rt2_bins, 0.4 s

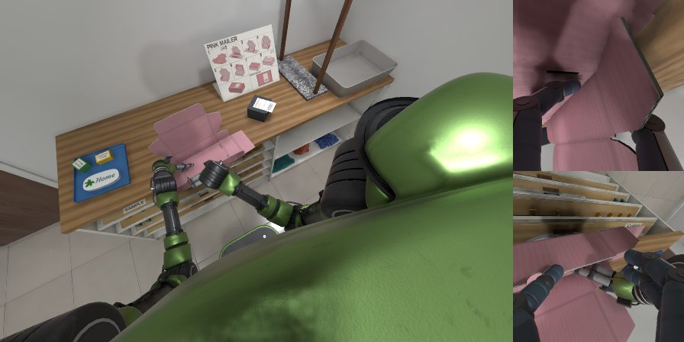R 469 44 899, 41 55 -73, -40 83 40, 70, tips 0 -50 146, 12 37 147, -12 37 147. L 651 114 835, 60 -42 -68, 76 56 33, 43, tips 0 9 148, 12 -28 147, -12 -73 148. Base. Camera 83 -30 1593, 38 -21 -90, -48 -87 0

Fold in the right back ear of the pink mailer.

0 153 67 136 112 118 172 133 128 136 128 128 128 128 128 128 128 128 128 128 128 128 128 174 128 128 128 128 128 128 128 128 128 128 128 128
